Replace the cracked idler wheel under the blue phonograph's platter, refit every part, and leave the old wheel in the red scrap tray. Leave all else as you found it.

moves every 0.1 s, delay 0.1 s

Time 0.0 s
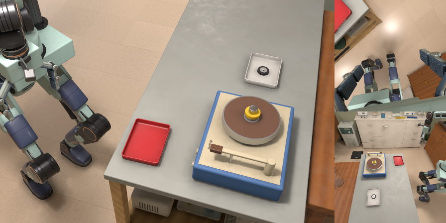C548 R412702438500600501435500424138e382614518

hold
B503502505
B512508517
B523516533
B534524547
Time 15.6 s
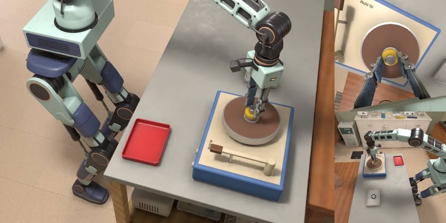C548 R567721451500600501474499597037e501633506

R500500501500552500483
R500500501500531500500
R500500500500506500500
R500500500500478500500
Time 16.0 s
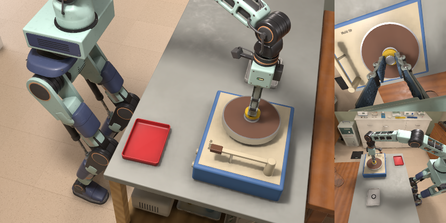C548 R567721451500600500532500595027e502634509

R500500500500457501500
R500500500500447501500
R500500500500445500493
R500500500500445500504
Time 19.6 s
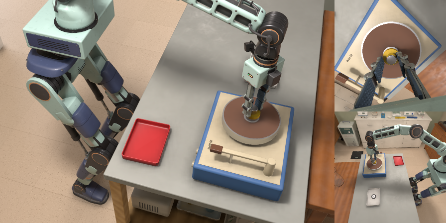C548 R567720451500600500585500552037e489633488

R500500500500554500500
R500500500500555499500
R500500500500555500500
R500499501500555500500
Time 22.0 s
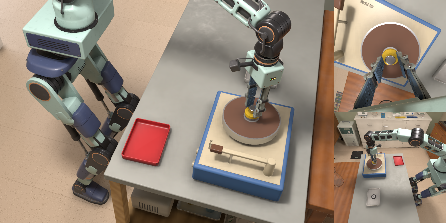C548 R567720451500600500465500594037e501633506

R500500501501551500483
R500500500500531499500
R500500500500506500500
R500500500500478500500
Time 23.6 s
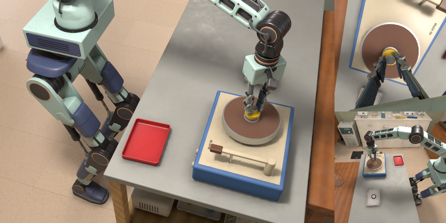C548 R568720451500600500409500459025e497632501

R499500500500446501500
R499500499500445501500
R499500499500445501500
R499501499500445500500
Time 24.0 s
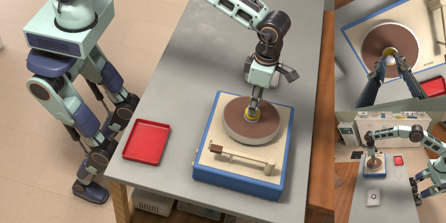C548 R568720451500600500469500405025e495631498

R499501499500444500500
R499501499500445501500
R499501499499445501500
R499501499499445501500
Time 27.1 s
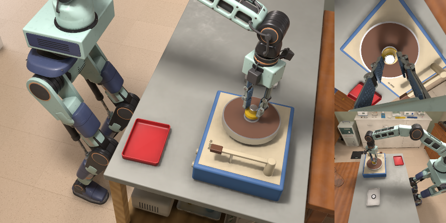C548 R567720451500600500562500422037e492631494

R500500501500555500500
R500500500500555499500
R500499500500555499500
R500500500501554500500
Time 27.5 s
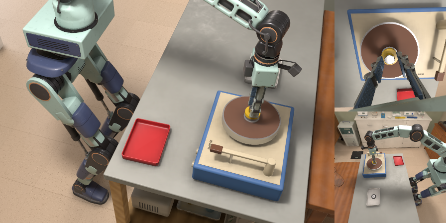C548 R567720451500600500483500401037e494631497

R500501501501555500500
R500501500500555500500
R500499500500555499500
R500499500500555499500
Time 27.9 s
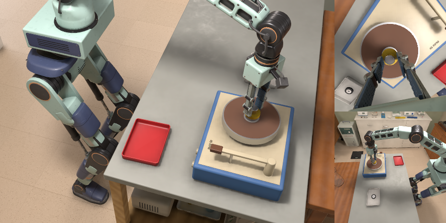C548 R567720451500600500416500446037e496632500

R500500500500555500500
R500501500500555500500
R501500500500555500500
R500499500500555499500
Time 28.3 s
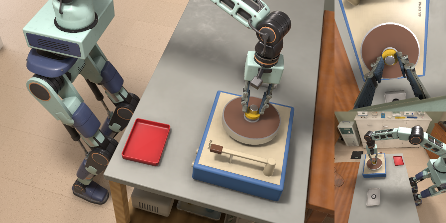C548 R567720451500600500404500527037e498632503

R500500501500555499500
R500500500500555500500
R500501500501554500500
R500501500500555499500
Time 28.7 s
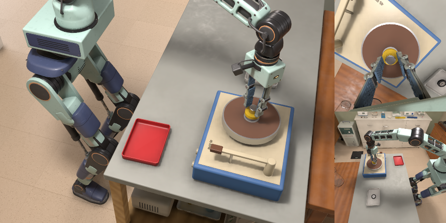C548 R567720451500600500455500590037e500633506

R500499500500555499500
R501499501500551500483
R500501500500531500500
R500501500500506500500
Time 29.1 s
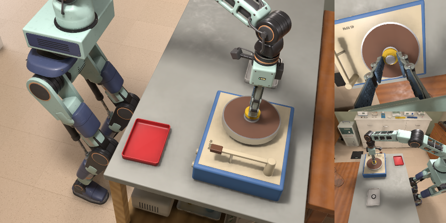C548 R567720451500600500530500595034e502634508

R500499500500478500500
R500499500500457500500
R500499500500447500500
R500499499500445501493
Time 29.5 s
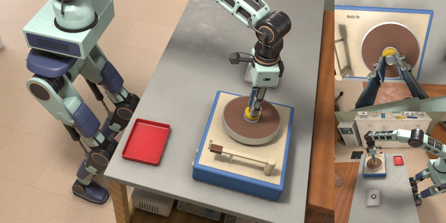C548 R567720451500600500500500600025e501633508

R500499499500445501504
R499499499500445500500
R499499499500445500500
R499499499500445500500
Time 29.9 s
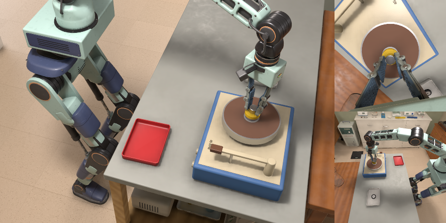C548 R567720451500600500419500559025e500633504

R499499499500445500500
R499499499500445500500
R499499499499445500500
R499499499499445501500
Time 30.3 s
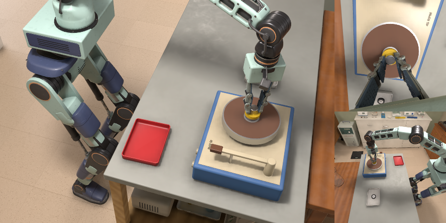C548 R567720451500600501401500490025e497632501

R499499499500445501500
R499500499500445501500
R499500499500445500500
R499500499500445501500
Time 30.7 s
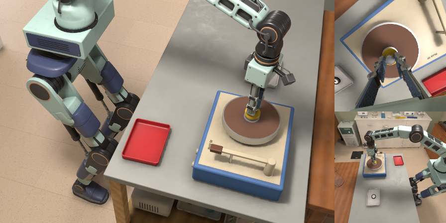C548 R568720451500600500450500413025e496631499

R499500499499445501500
R499500499499445500500
R499500499500445500500
R499500498500445501500
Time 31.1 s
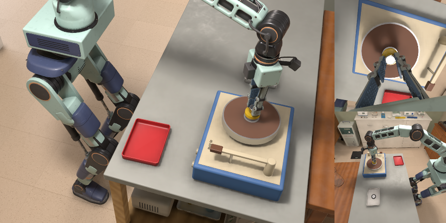C548 R568720451501600500531500405025e494631496

R499500498499445501500
R499500499499445501500
R499500499500445501500
R499500499500445500500
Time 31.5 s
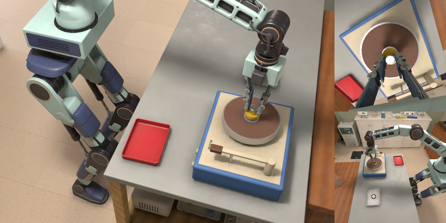C548 R568720451500600500591500459025e492632493

R499500499500445500500
R499500499500444501500
R498501499500445501500
R498501499500449501500
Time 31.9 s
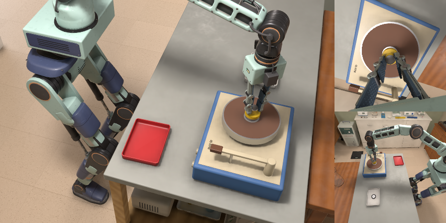C548 R568720451500600500591500541025e490633489

R498501499500468501500
hold
hold
hold
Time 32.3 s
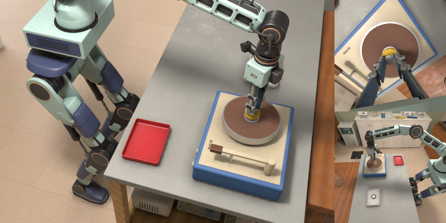C548 R568720451501600500569499573025e489634488

R500500500500500500500
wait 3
R499500499500502500512
R498501499500508500500
R498501499500525500500
R500500500500542500500
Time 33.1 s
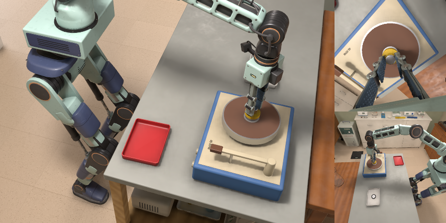C548 R567720451500600500572500569032e489633488

R501500501500550500500
R501500501500554500500
R500500501500555500500
R500500501500555499500
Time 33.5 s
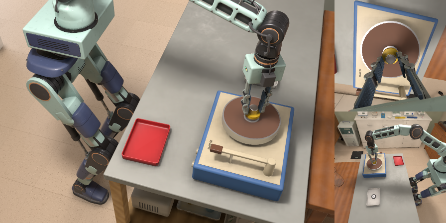C548 R567720451500600500600500504037e491632490

R500500500500554499500
R500499500500555500500
R500499500500556500500
R501500501500555499500
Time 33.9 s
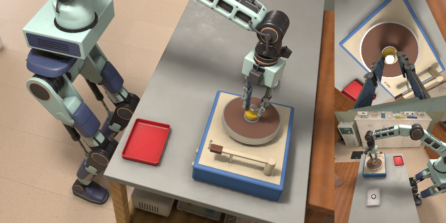C548 R567720451500600500570500429037e493631494

R500500500500555499500
R500500500501554500500
R500500500501555500500
R500500500500555500500
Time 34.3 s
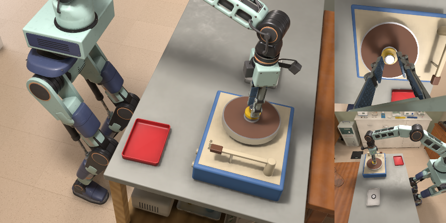C548 R567720451500600500504500400037e495631497

R500500501500555499500
R500500500500555499500
R501500500500555500500
R501500500500556500500
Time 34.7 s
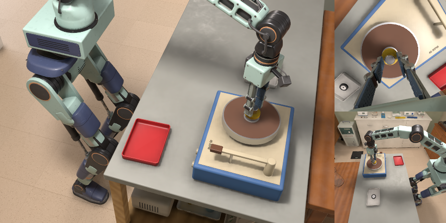C548 R567720451500600500422500437037e496631500

R500500500500555500500
R499500500500554499500
R500500501500555499500
R501499500500555500500
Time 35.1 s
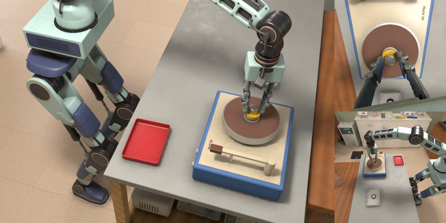C548 R567720451500600500401500516037e498632503

R501500500501555500500
R500501500500555499500
R500500500500555499500
R500499501500555499500
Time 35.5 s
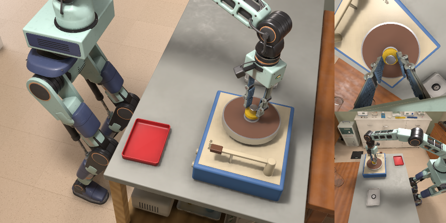C548 R568720451500600501437499578037e500633506

R500501500500555500500
R501500500500551500483
R500500500500531500500
R500500500500506500500
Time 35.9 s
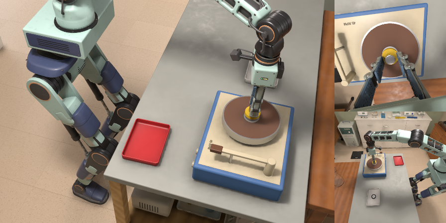C548 R568720451500600500524500597036e502634508

R500500500500478500500
R500500500500457500500
R500500500500447500500
R500500500500445501493
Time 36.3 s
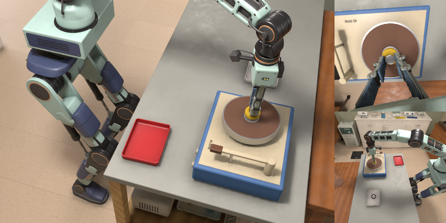C548 R568720451500600500500500600025e501634508

R500500500500445501504
R500500499500445500500
R500500499500445500500
R500500499500445500500
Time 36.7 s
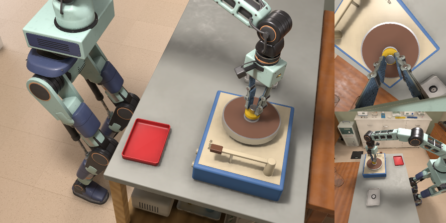C548 R568720451500600500426500567025e500633505

R500500499500445500500
R500500499500445500500
R500500499500445500500
R500500499500445501500
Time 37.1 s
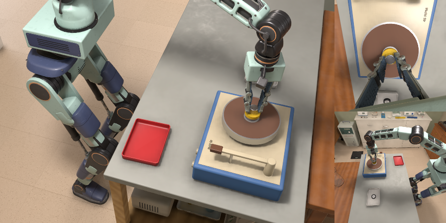C548 R567720451500600500400500490025e498631502

R500500499499445501500
R500500499499445500500
R500501499500445500500
R500501499500445501500
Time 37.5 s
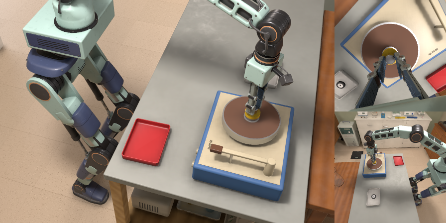C548 R567720451500600500441500419025e496631499

R500501499500445501500
R500501499500445500500
R500501499500445500500
R500500499499449500500
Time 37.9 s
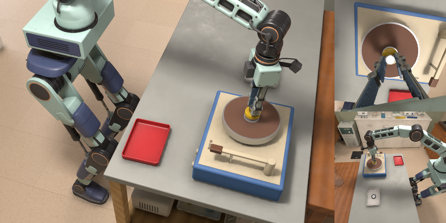C548 R568720451500600500521500402025e494631495

R500498499499468500500
R500495499500489500500
R500495499
hold
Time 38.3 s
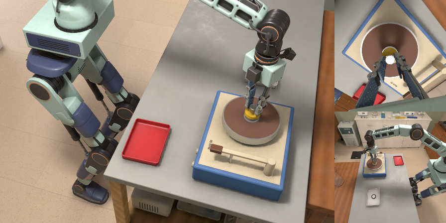C548 R568719451500600500565500424025e492631494

hold
R500500501
hold
R500500501
R501500502
hold
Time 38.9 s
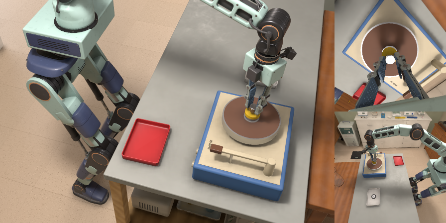C548 R568718451500600500564500424025e492631494

hold
hold
R500491502500508500500
R501484506500515500500
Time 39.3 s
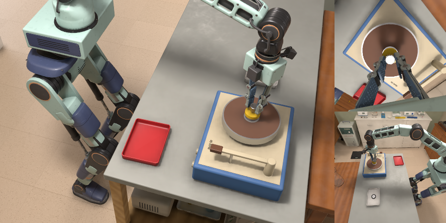C548 R568718451500600500564500424025e493631494

R505485518500518500500
R509493529500518500500
R511504537500518500500
R511513540500518500500
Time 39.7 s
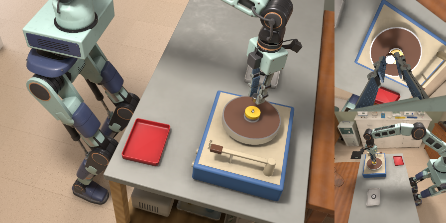C548 R570713459500600500543500410025e493627499

R511518539500518500500
R511522538500518500500
R511524537501518500500
R510526536501518500500
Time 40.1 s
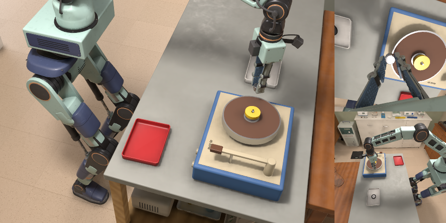C548 R575720476500600499517499401025e497625508

R509528534500518500500
R509530532500519499500
R508533528500519499500
R507536522500518500500
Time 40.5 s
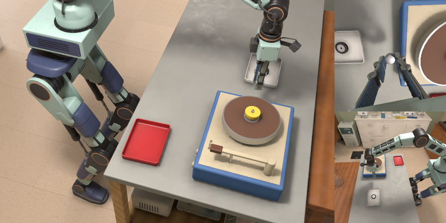C548 R579733491500600500489500401025e502629516

R504537513500518500500
R502534505500518499500
R500525501500518499500
R500518500500516499500
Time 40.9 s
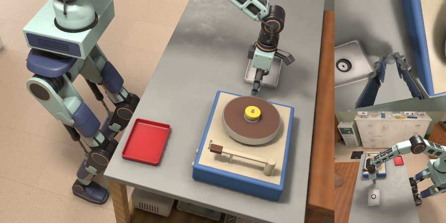C548 R581749497499600500461500408025e507637520

R501512500500510500500
R500508500
R500503500
hold
